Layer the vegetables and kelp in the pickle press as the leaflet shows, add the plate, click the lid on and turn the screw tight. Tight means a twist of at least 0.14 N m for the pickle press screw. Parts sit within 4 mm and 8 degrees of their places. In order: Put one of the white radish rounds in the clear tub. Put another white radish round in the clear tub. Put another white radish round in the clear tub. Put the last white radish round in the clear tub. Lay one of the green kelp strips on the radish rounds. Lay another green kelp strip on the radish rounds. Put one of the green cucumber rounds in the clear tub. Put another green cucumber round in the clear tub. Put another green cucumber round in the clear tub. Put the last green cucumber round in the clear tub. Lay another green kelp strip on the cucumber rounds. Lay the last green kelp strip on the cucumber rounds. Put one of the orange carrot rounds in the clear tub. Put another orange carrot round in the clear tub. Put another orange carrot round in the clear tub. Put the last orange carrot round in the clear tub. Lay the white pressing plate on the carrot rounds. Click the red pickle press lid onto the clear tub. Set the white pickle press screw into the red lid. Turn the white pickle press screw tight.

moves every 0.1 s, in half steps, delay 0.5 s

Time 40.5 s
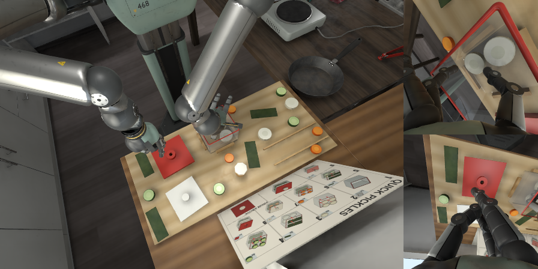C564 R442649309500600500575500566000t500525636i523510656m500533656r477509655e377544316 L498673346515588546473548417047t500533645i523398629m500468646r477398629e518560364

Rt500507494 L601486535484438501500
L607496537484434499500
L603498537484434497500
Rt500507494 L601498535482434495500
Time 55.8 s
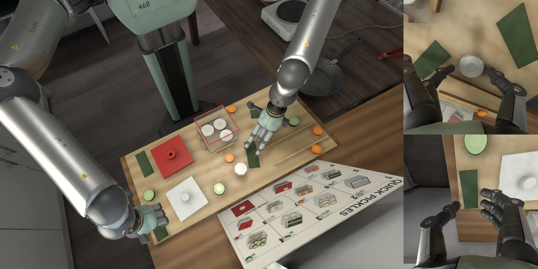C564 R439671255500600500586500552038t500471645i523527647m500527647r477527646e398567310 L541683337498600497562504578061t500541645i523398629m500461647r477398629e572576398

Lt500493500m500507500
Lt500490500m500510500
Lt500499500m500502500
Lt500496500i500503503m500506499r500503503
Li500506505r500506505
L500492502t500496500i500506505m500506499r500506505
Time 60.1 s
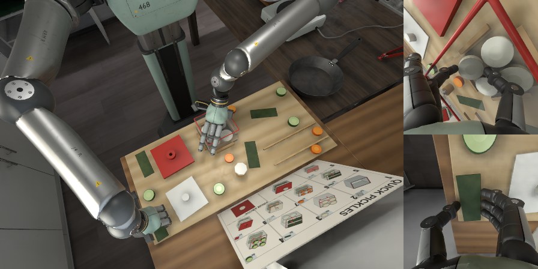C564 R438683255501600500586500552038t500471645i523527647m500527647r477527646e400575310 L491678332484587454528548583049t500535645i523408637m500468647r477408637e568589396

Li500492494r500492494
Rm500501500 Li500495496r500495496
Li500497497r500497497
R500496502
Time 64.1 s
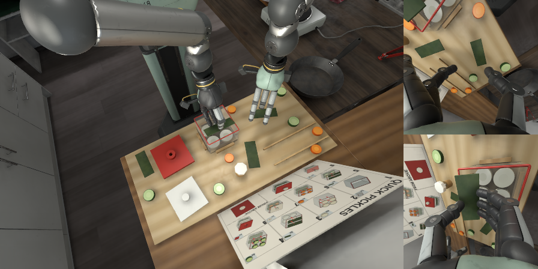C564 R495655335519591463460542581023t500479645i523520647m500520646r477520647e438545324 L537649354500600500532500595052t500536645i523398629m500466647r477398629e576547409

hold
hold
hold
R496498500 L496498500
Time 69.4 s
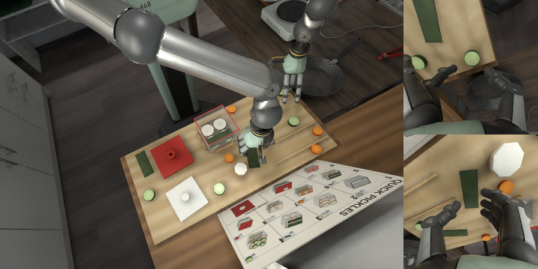C564 R526671316500600500400500493037t500472645i523527647m500527647r477526647e460566337 L566671387499600496502504600052t500536645i523398629m500466647r477398629e589565451

R496514502
hold
Rr500501500
hold
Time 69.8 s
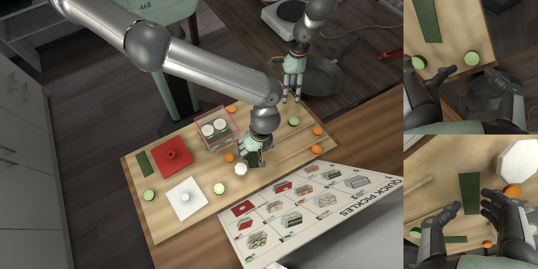C564 R526680315500600500400500492037t500472645i523527647m500527647r477526647e462577339 L566671387499600496502504600052t500536645i523398629m500466647r477398629e589565451

Rt500502500i500498500m500498500r500498500
Rt500506500i500495500m500494500r500494500
Rt500509500i500491500m500491500r500490500
Rt500512500i500489500m500489500r500488500
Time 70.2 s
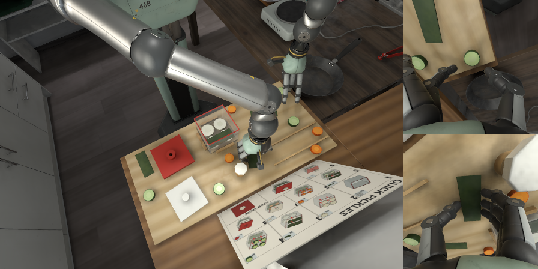C564 R526683315500600500400500492037t500472645i523527647m500527647r477527647e462579340 L566671387499600496502504600052t500536645i523398629m500466647r477398629e589565451

Rt500502500i500498500m500499500r500499500
R496502504t500505498i500498499m500497499r500497499
R496502504t500504498
R496490504
R496470504
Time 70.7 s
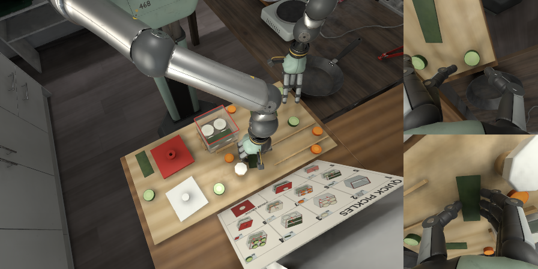C564 R526683315500600500400500492028t500476645i523522647m500522647r477522647e462579339 L566671387499600496502504600052t500536645i523398629m500466647r477398629e589565450

R494440501500502500500
R488416505500506502500
R477406516499518508500
R463406529501532514500
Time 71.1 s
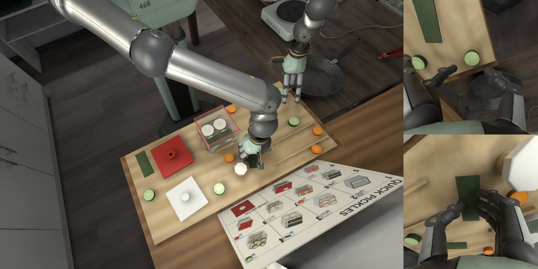C564 R526683315500600500400500492023t500479645i523520646m500520647r477520647e462578339 L566671387499600496502504600052t500536645i523398629m500466647r477398629e589565450

R446422542504548520500e496446502
R432440550506562525500e496446504
R423462556510572529500e492454501
R417482557514576529500e488470495
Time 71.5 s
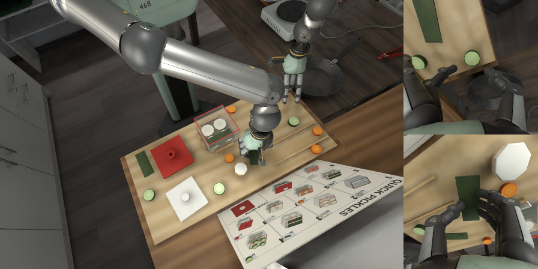C564 R525669316499600500400499496023t500479645i523520646m500520647r477520647e458567335 L566671387499600496502504600052t500536645i523398629m500466647r477398629e589565451

R417494559518576528500e470478479
R417498557520576526500e449492462
R428500548520566520500e443506457
R441502539519552514500
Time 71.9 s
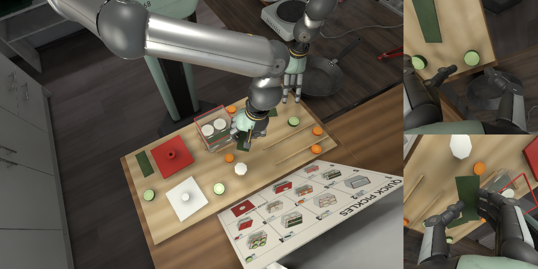C564 R514654325485599506407484533023t500479645i523520646m500520647r477519647e455555333 L566671387499600496502504600052t500536645i523398629m500466647r477398629e589565451

R464504525513530507500
R483508511506512502500
R496506506502504502500
R498502504
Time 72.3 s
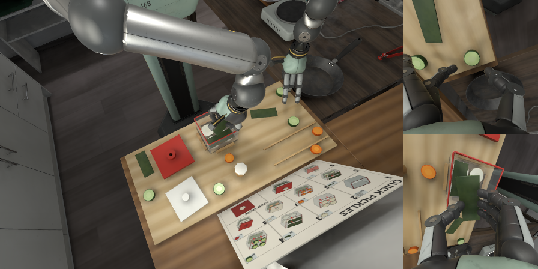C564 R497652338477593529443463573023t500479645i523520646m500520647r477519647e444552325 L566671387499600496502504600052t500536645i523398629m500466647r477398629e589565450

hold
hold
hold
hold
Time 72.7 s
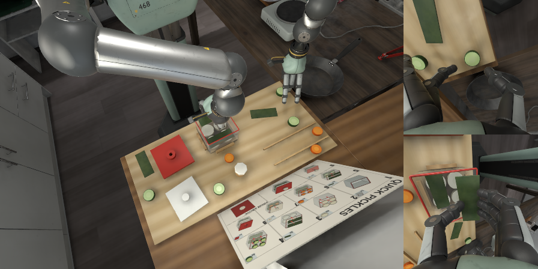C564 R490654342480589540460455580023t500479645i523520646m500520647r477519647e438555321 L566671387499600496502504600052t500536645i523398629m500466647r477398629e589565451

R498510502502500498500 L494510501500500498500
R498524502502502498500 L492522501
R498546500 L492540501e501528482
R498564500 L496550502
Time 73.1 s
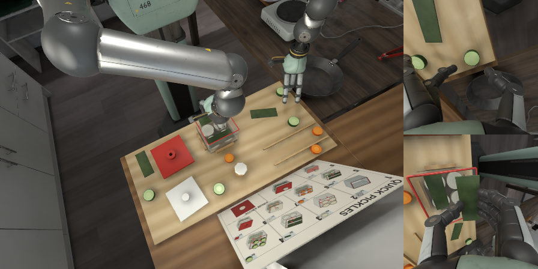C564 R491654343479589540460455580023t500479645i523520646m500520647r477519647e438555321 L566671387499600496502504600052t500536645i523398629m500466647r477398629e589565451

R498572502 L498544502
R498568504 L498528502500500500500
R498550502 L498512502
R496530502
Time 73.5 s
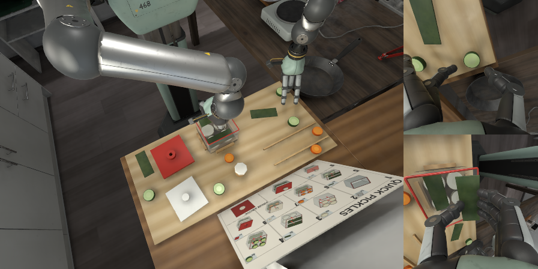C564 R491657343480589541460454580023t500479645i523520646m500520647r477520647e438559321 L565674387500600496502504600052t500536645i523398629m500466647r477398629e590568448

R496514502t500502499m500499499r500499499
Rt500499500i500501501m500501500r500501500
Rt500497500i500503500m500503500r500503500
Rt500496500r500504500
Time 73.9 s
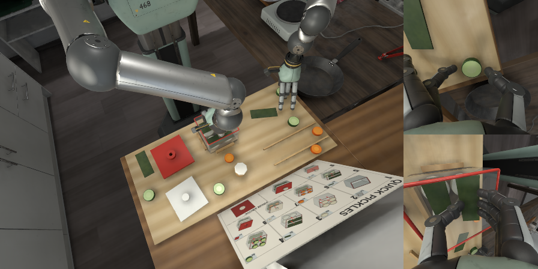C564 R491673343480589541461454580023t500479645i523520646m500520647r477520647e441568322 L565683387500600497502503600052t500536645i523398629m500466647r477398629e590571446

Rt500497500i500502500r500503500
hold
hold
R496482502 Lt500498500m500502500
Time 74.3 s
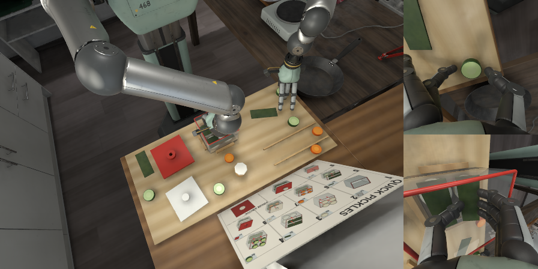C564 R491676343480589541460454580023t500479645i523520647m500520646r477520647e442570322 L565683387500600497502503600052t500536645i523398629m500466647r477398629e590571447

R496462500 Lt500495500m500505500
R494434498500502500500 Lt500492500m500509500
R489412493498508500500 Lt500489500m500511500
R472404478494524498500 Lt500497500i500501501m500504499r500501501
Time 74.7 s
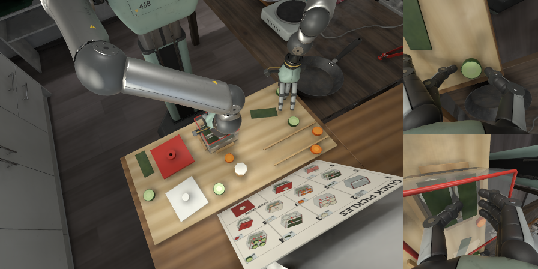C564 R491676343480589541460454580029t500476645i523523647m500523647r477523647e441570322 L565683387500600497502503600052t500536645i523398629m500466647r477398629e590571447

R453412458492544497500e395452463 L496496500t500497499i500505504m500505498r500505504
R435436440490562497500 L492482497t500496499i500506505m500507498r500506505
R424462429486574499500 L489464493i500506505r500506505
R420484425484580501500 L473442484496502500500i500505504m500506499r500505504
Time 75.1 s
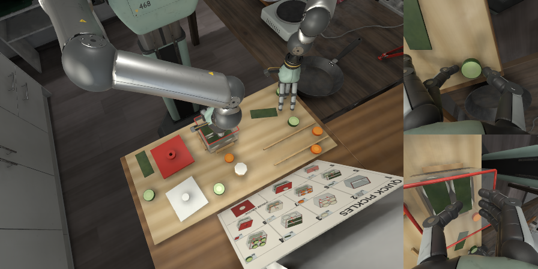C564 R490662342482589541462455581029t500475645i523523647m500523647r477523647e437561320 L565683387500600497502503600039t500530645i523398629m500473647r477398629e590571447

R422494425484580503500 L458422472492506499500i500505504r500505504
R422498425485580507500e389506505 L447416465492506499500i500504503r500504503e498466476
R422498425487582509500e407502512 L441420461492506499500e497462462
R422500423487582511500 L435426456490508501500e494466455
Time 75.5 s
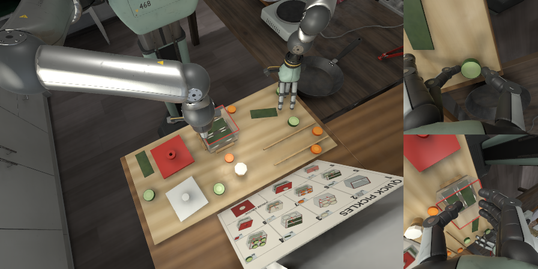C564 R478649330501593536501464593029t500475645i523523647m500523647r477523647e407555311 L564679386500600497502503600037t500529645i523403634m500474646r477403634e590570447

R424500425487582513500 L430434450488508501500e489468443
R424498425489582515500 L422454445488510501500
R424498423493582515500 L416472443488510503500
R426498422495582518500e487484507 L415486439486510503500
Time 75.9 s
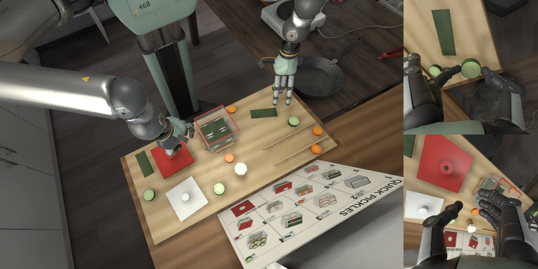C564 R461648313515597520557475578029t500475645i523523647m500523647r477523647e381557312 L553662378500599490506510599036t500529645i523408637m500474646r477408637e589563443

R428500426497580518500e500476504 L415496439486510503500
R439498437499568516500e510474501 L415500441486510503500
R450500450501556512500e516484497 L415500439484510503500
R469502467499536508500 L413500441484510505500
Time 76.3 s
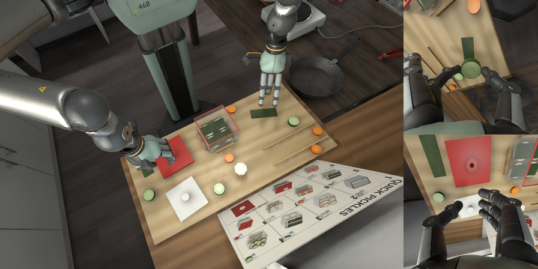C564 R444648295512599504594487531029t500475645i523523647m500523647r477523647e369558315 L536652366498598481513519597036t500529645i523408638m500474646r477408638e587558430

R485506489500516504500 L415504441486510505500e456512424
R496504500 L416522443486510505500e454522426
R500500502 L422542445486510505500
L435562456488508505500
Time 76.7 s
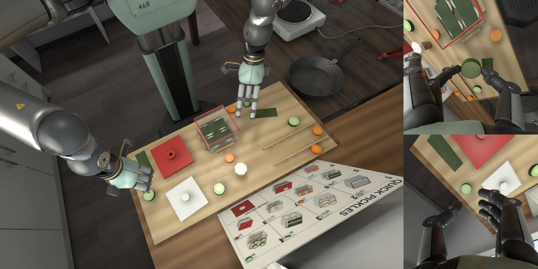C564 R430648281502600500598498479029t500475645i523523647m500523647r477523647e369553316 L518652352494596471520529593036t500529645i523408638m500474646r477408638e580558411

L449572466492506503500
L471558482494504501500
L488538495
L498520502
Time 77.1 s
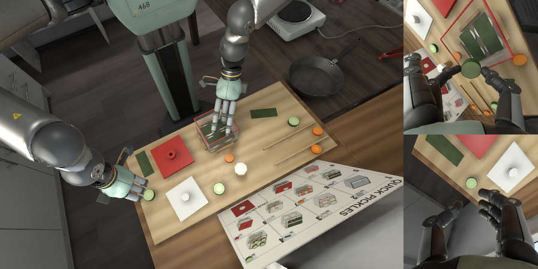C564 R428649279500600500596500472029t500475645i523523647m500523647r477523647e370553316 L499656338489592462525539588036t500529645i523408638m500474646r477408638e570563395

L502506502
Le502496500
hold
hold
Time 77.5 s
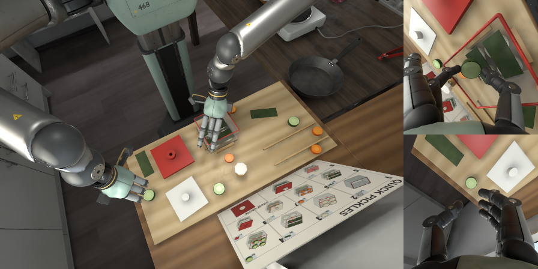C564 R428649278500600500596500473029t500475645i523523647m500523647r477523647e370553316 L491669333487590459528543586036t500529645i523408638m500474646r477408638e565574389

hold
hold
hold
hold
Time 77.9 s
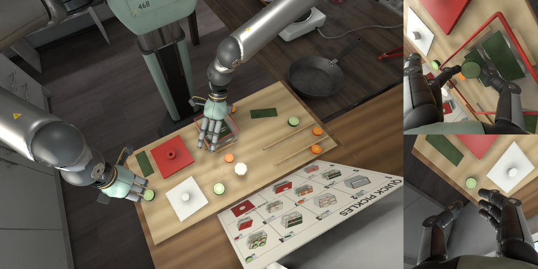C564 R428649279500600500596500473029t500475645i523523647m500523647r477523647e370553316 L491670333487590458528544586036t500529645i523408638m500474646r477408638e565574388

R504496504 L504500504
hold
R504498504
R502498504
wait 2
L498504500
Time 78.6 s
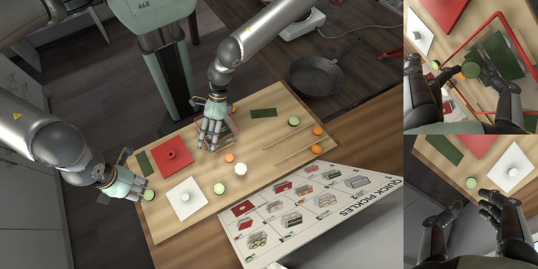C564 R429649279500600500596500473029t500475645i523523647m500523647r477523647e370553316 L492670333487590459528543586036t500529645i523408638m500474646r477408638e565574389

L497510494498502502500
L497518494
L498522498i500501501m500504499r500501501
L500514502t500498500i500501500m500502500r500501500
L500504502500500500500t500501500i500500499m500499500r500500499
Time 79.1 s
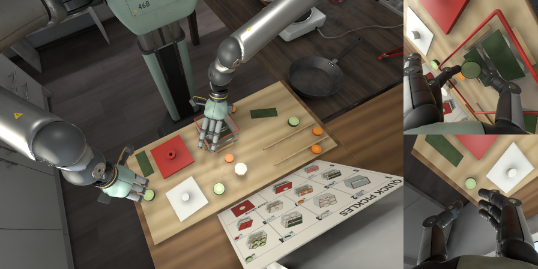C564 R429649279500600500596500473029t500475645i523523647m500523647r477523647e370553316 L492670333487590458528544586036t500529645i523408638m500474646r477408638e565574389

Li500499499r500499499
Lt500501500m500499500
Lt500501500i500499500r500499500
Lt500502500m500499500
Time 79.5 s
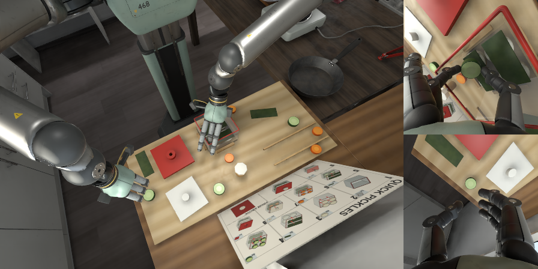C564 R429649279500600500596500473029t500475645i523523647m500523647r477523647e370553316 L491675332486590458528544585037t500529645i523408638m500474646r477408638e565577389

hold
Lt500501500i500499499m500499500r500499499
Li500495496m500499500r500495496
Li500492494m500499500r500492494
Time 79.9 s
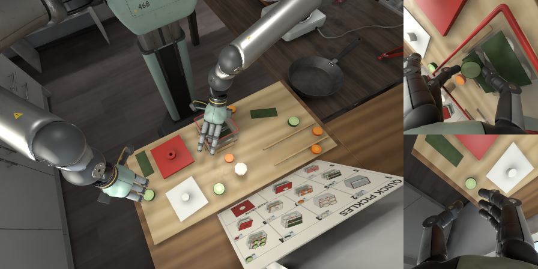C564 R429649279500600500596500473029t500475645i523523647m500523647r477523647e370553316 L491675332486590458528544585039t500530645i523408637m500472647r477408637e564578389

Li500492494r500492494
Rt500495502i500508502m500505502r500508502
Rt500480505i500526505m500520504r500526505 Li500498498r500498498
Rt500463504i500553498m500535503r500553498 Li500499499r500499499
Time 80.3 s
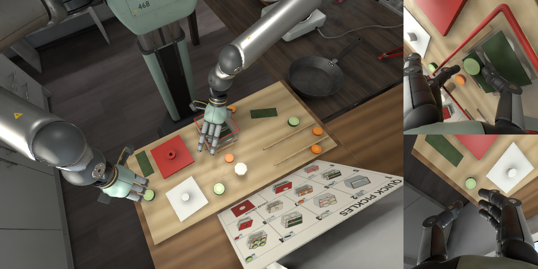C564 R429649279500600500596500473029t500475645i523523647m500523647r477523647e370553316 L491675331486590458528544585042t500531645i523407637m500472647r477407637e564578389

Rt500456499i500563487m500539499r500562486 Li500499499r500499499
Ri500548484m500534496r500547484 Li500497497r500497497
Ri500525487r500526487
Rt500488496i500511492r500513491
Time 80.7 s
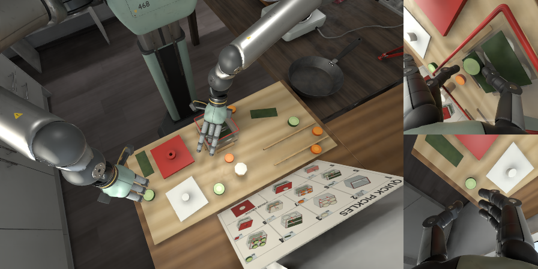C564 R429649279500600500596500473034t500474646i523527648m500525648r477527648e370553316 L491675331486590458528544585042t500531645i523399630m500471647r477399630e564578389

Ri500507494r500510492
Rt500497498i500508493m500500499
R500502504t500503499m500496500 L502486504
R500506504t500507500m500493500 L502470504t500501500m500499500
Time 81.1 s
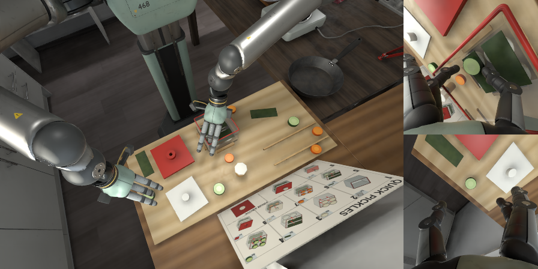C564 R429649279500600500596500473118t500432648i523591639m500568648r477590639e370553316 L491675331486590458528544585042t500531645i523399631m500471647r477399631e564578389

R500508504t500510500m500491500 L504442502t500504500m500495500e504460502
R500510502500500498500t500511500m500490500 L508418505502502500500e510442505
R500512502t500509500m500489500 L525412508504508498500t500504500e518436520
R500514502498500498500t500507500m500489500 L549424514506514497500e533444541
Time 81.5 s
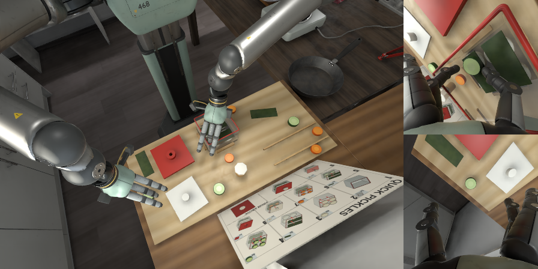C564 R429649279500600500596500473126t500426645i523600631m500573647r477601630e370553316 L491675332486590458528544585042t500531645i523400631m500471647r477400631e565577389

R502516502t500506500m500489500 L575450518510522495500e543460558
R504518504498500498500t500506499m500489499 L593476522512528495500e543474564
R502520504t500507499m500489499 L600492522514532495500e537482561
R500520502t500507500m500489500 L602496523513532493500
